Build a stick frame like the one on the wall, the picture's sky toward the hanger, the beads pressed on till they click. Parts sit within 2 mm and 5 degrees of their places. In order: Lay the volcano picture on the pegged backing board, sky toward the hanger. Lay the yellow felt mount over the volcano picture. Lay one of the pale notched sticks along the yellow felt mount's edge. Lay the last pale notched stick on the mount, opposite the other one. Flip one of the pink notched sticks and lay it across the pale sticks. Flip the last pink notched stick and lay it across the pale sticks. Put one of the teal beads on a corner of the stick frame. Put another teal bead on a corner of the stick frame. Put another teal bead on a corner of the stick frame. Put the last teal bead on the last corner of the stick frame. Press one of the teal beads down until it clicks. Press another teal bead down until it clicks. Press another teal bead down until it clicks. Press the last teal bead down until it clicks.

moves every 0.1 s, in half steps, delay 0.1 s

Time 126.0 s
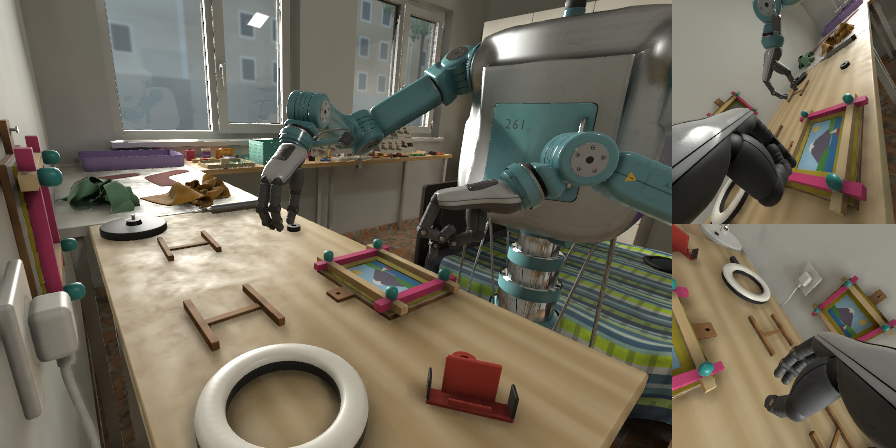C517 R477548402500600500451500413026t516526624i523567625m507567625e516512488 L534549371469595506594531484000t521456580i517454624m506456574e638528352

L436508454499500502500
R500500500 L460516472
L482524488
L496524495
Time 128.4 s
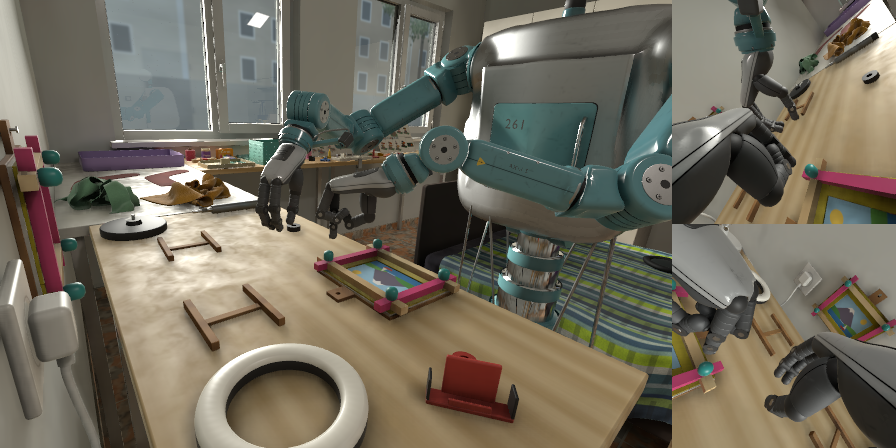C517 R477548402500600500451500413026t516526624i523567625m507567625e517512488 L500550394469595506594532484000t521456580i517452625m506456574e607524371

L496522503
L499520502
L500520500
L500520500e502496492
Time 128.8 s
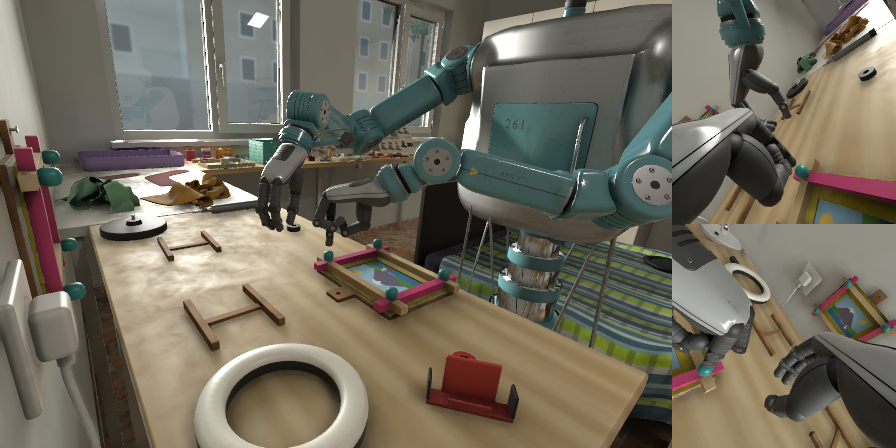C517 R477548402501600500451500413026t516526624i523567625m507567625e517512488 L499555395469595505593532484000t521456580i517452625m506456574e607525374

L500522500e500494487
L501520498e501496489
hold
hold
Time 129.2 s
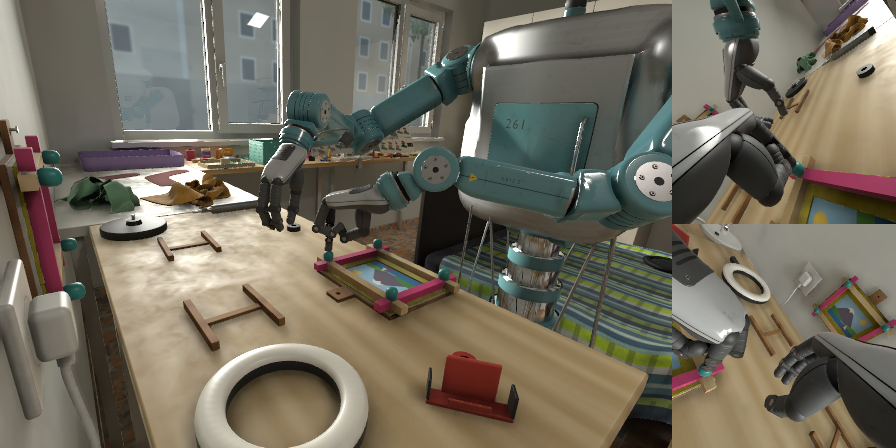C517 R477548402500600500451500413026t516526624i523567625m507567625e517512488 L499556395467594506593533484000t521456580i517452625m506456574e607523372

hold
L502520496
L502528496
L504538497
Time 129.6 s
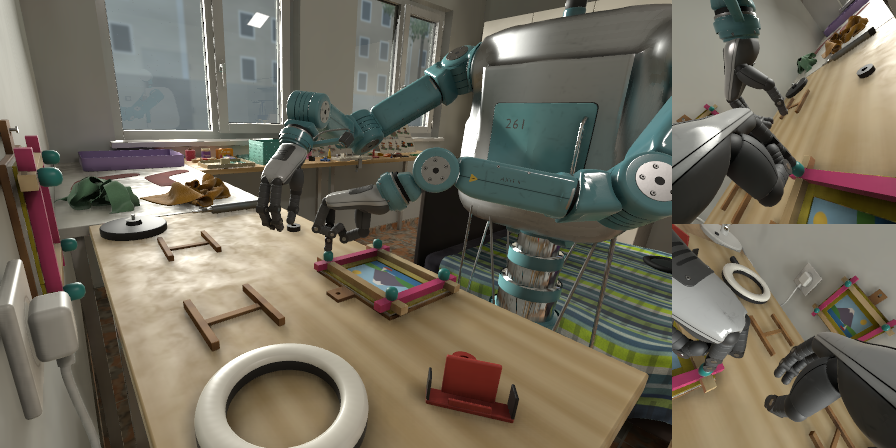C517 R477548402500600500451500413026t516526624i523567625m507567625e517512488 L498557395467594506593534484000t521456580i517452625m506456574e606523372

L504538497
L505538498i500499500
hold
hold
L506516497
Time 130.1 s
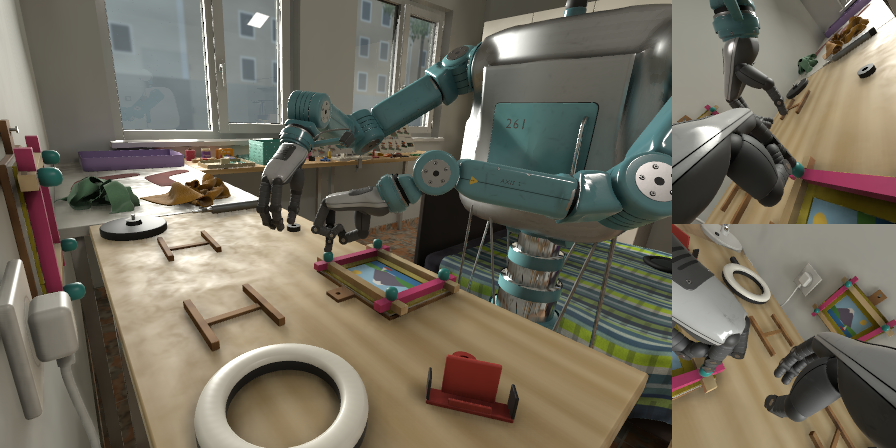C517 R477548402500600500451500413026t516526624i523567625m507567625e517512488 L498557395466594506592535484000t521456580i517454624m506456574e607524372

L509494500i500499501
L526464514i500499501
L550442534i500498501
L576454554i500499500
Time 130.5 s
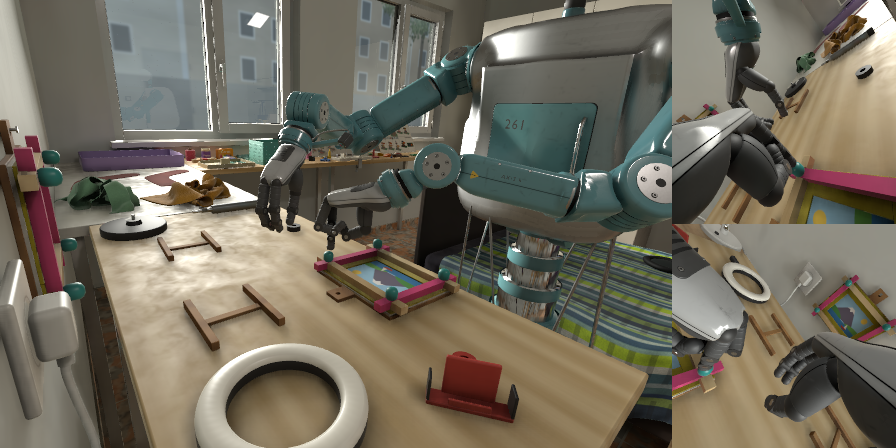C517 R477548402501600500451500413026t516526624i523567625m507567625e516512488 L502552397469595506593532484000t521456580i517452625m506456574e609526371

L589486563
L585504561
L571510549i500501500
L545518531i500502499
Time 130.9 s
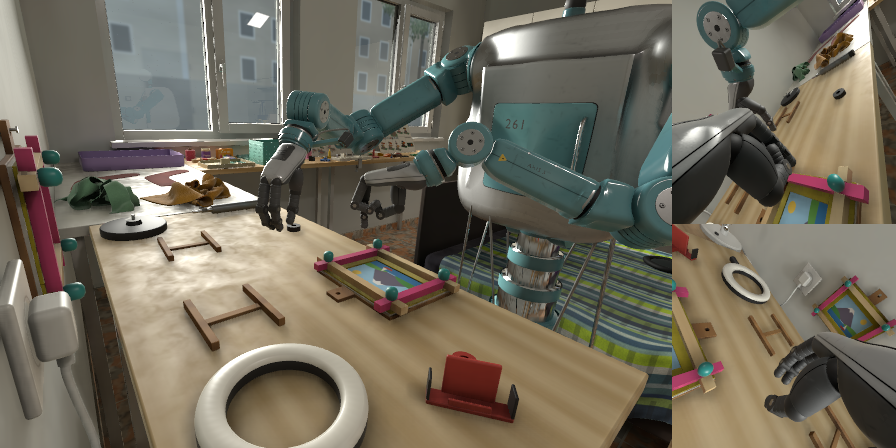C517 R477548402501600500451500413026t516526624i523567625m507567625e517512488 L519549409468595506593532484000t521456580i517452624m506456574e621534374

L521526516i500501500
L506524506
L502520501
L500520500
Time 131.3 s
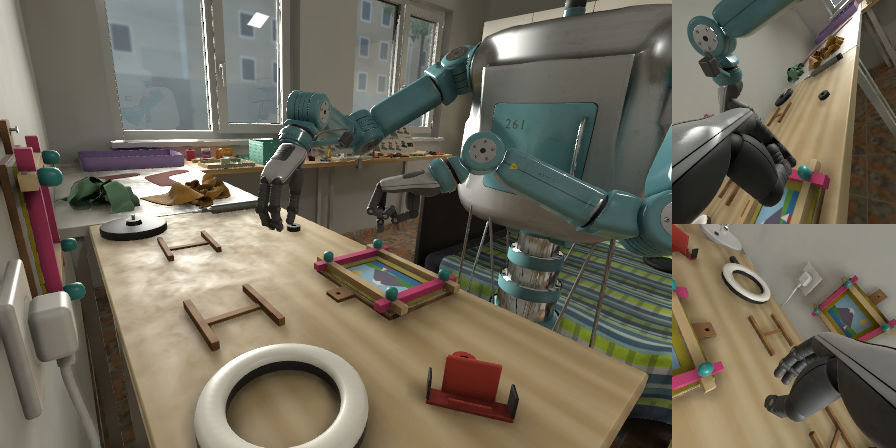C517 R477548402501600500451500413026t516526624i523567625m507567625e517512488 L523553412469595505593532484000t521456580i517452624m506456574e624536375

L500524500
L500524500
L500526500
L501534498i500499500
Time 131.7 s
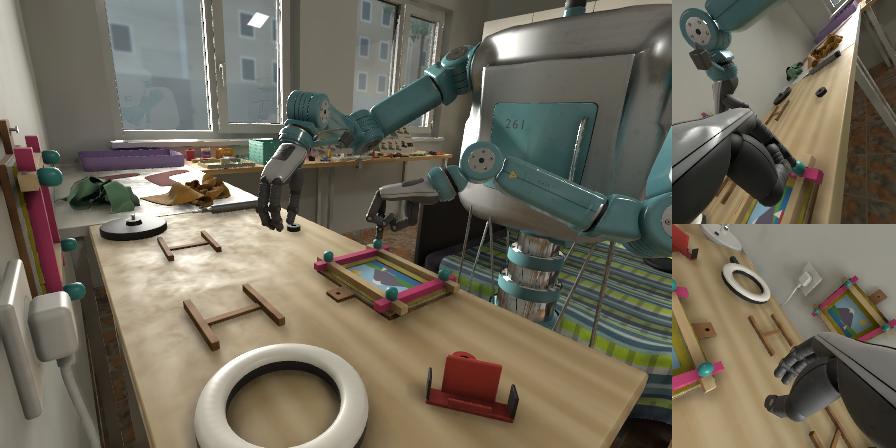C517 R477548402500600500451500413026t516526624i523567625m507567625e517511488 L523556413468594506593533484000t521456580i517453624m506456574e625537376

L501540498
L503542499
Li500499500
hold
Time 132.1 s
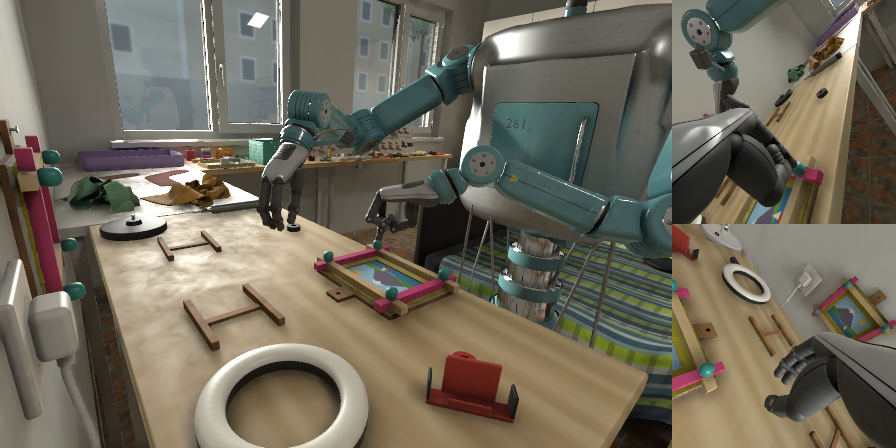C517 R477548402500600500451500413026t516526624i523567625m507567625e517512488 L523557413465594506592535484000t521456580i518455624m506456574e625537376

hold
L504520497
L505496496i499498501
L513456484i499498501e491486475
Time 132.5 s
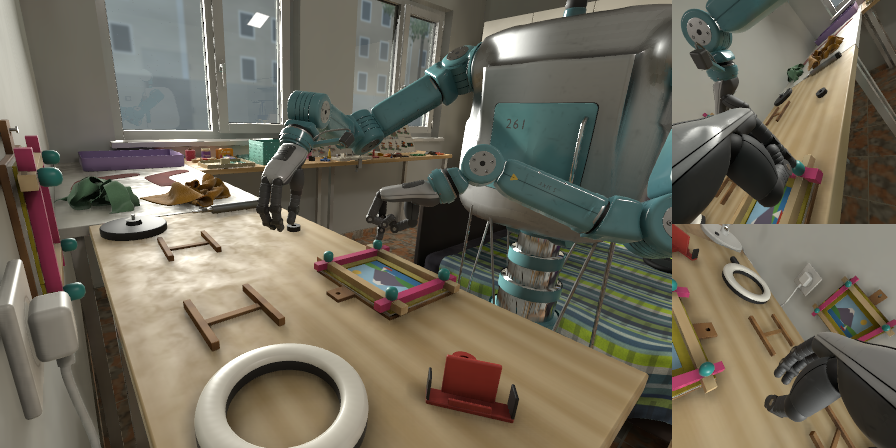C517 R477548402501600500451500413026t516526624i523567625m507567625e517512488 L523556412468595506593532484000t521456580i518454624m506456574e625537375

L524420468i499496501
L546422439i500498501
L564450414
L574472399i500501500
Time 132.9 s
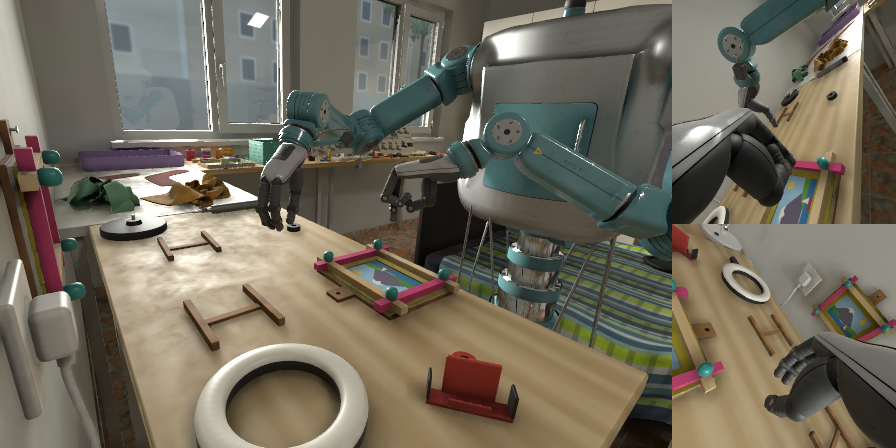C517 R477548402501600500451500413026t516526624i523567625m507567625e516512488 L532543401468595505593532484000t521456580i517451625m506456574e630533364

L578484396
L578488396
L578488396
L574488399
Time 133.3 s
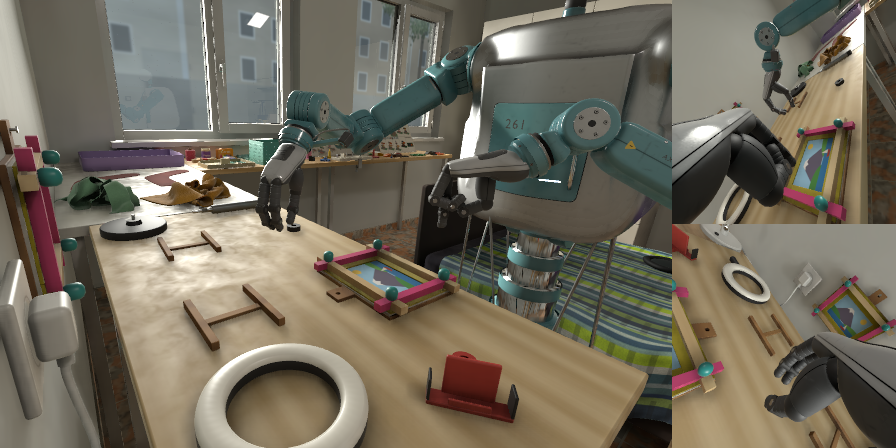C517 R477548402501600500451500413026t516526624i523567625m507567625e517512488 L548539379468595505593532484000t521456580i517452625m506456574e650527348

L571488404
L562490418
L549492433
L534494453
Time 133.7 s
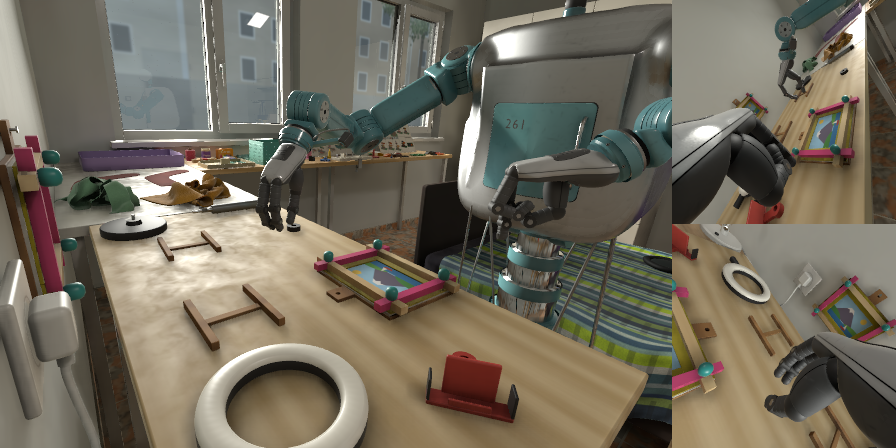C517 R477548402501600500451500413026t516526624i523567625m507567625e517512488 L561537363468595506593532484000t521456580i517452625m506456574e665518341

L524498468
L511500483
hold
L500502500
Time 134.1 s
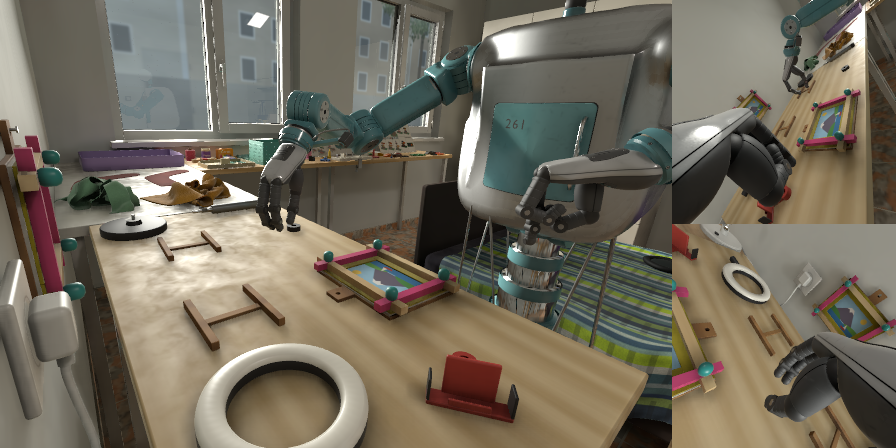C517 R477548402501600500451500413026t516526624i523567625m507567625e517512488 L565536357468595506593532484000t521456580i517452625m506456574e672511338

hold
hold
L500500500
hold
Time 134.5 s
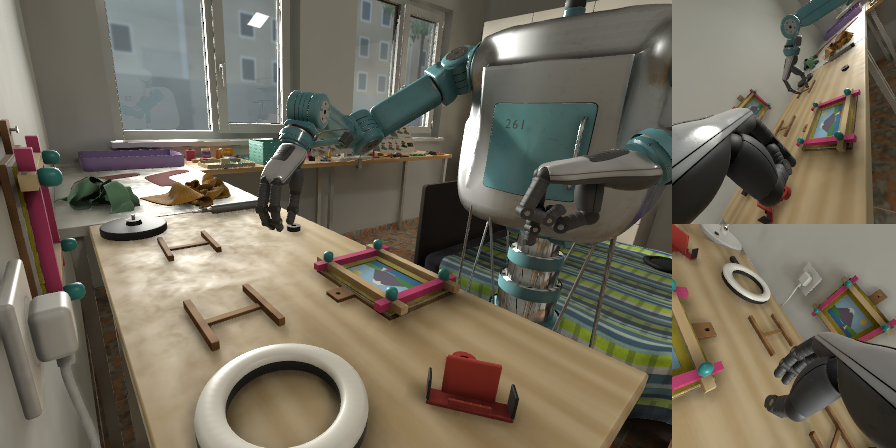C517 R477548402501600500451500413026t516526624i523567625m507567625e517512488 L565537357469595506593532484000t521456580i517452625m506456574e672511338

hold
hold
hold
hold
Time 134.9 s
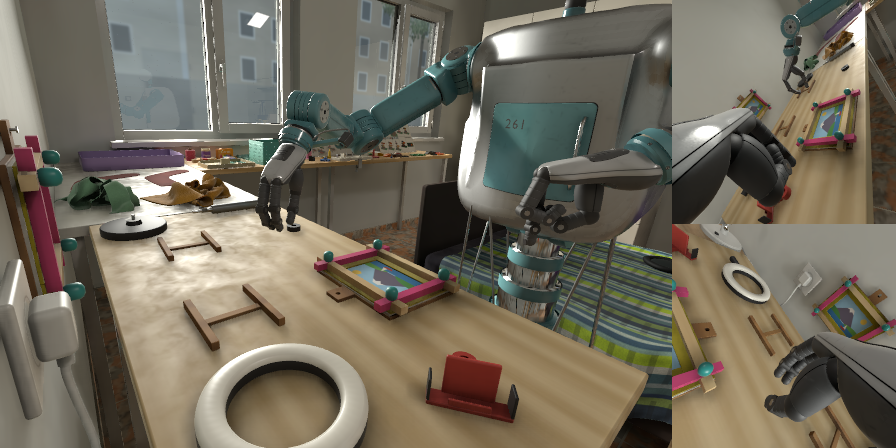C517 R477548402501600500451500413026t516526624i523567625m507567625e517512488 L565536357469595506593532484000t521456580i517452625m506456574e672511338

done
